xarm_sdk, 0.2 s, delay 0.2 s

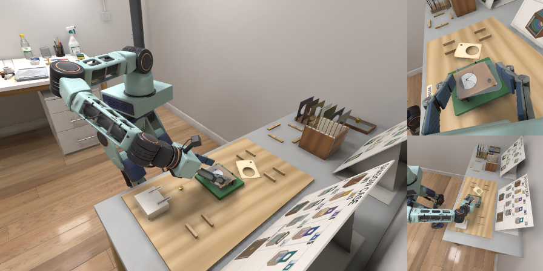R 553 -201 876, 44 70 -56, 85 -52 2, 91. Base. Camera 781 -732 1379, -40 74 -54, 86 50 5
arm.set_servo_cartesian([553.3, -201.4, 875.7, 178.2, -55.9, 60.2])
arm.set_gripper_position(563)
base.move(0.0, 0.0, 0.0)

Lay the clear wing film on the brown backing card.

arm.set_servo_cartesian([552.9, -186.3, 867.4, 178.3, -56.6, 70.6])
arm.set_gripper_position(547)
